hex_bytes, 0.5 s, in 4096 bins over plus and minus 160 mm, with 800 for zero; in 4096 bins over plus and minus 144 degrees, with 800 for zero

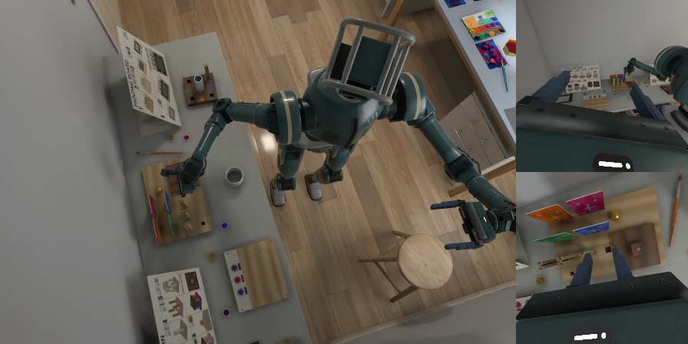R -281 1397 377, -40 91 -10, -25 0 97, 36. L 548 994 161, -99 7 -9, -7 24 97, 110. Base. Camera 1571, 2 95 30, 100 -3 0

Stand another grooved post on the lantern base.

86D63A8CF8047FF7FCAB4800800800800800800000800800800
